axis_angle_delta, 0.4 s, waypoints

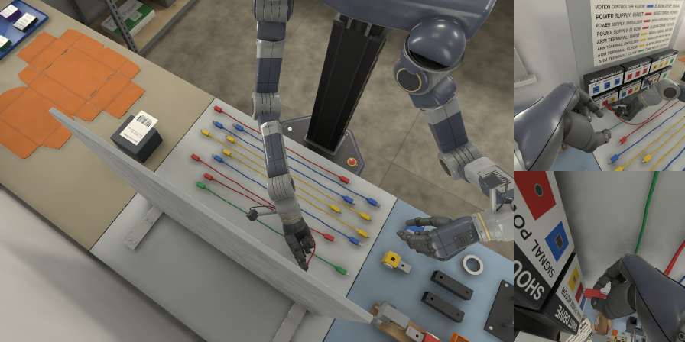R 586 208 71, 62 79 -2, -8 3 -100, 2, tips 12 35 124, 17 58 126, 6 45 63, -10 43 55, -22 42 51. L 417 365 277, -2 -62 -79, -96 24 -17, 12, tips 15 -28 124, 16 -65 125, 6 -44 74, -10 -40 66, -22 -39 60. Base. Camera 739 180 1056, -31 -23 -92, -54 84 -3

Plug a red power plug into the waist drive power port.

right position: 0.4 0.1 0.0; rotation: -0.87 -0.49 0.01 1.3; gripper: 0.0; thumb: 0.4 1.6 -0.5; index: 0.2 -1.8 -0.7; middle: 0.0 0.0 0.0; ring: 0.0 0.0 0.0; little: 0.0 0.0 0.0
left position: 0.0 0.0 0.0; gripper: 1.2; thumb: 0.0 -0.1 0.0; index: 0.0 0.0 0.0; middle: 0.0 0.0 0.1; ring: 0.0 0.0 0.0; little: 0.0 0.0 0.0
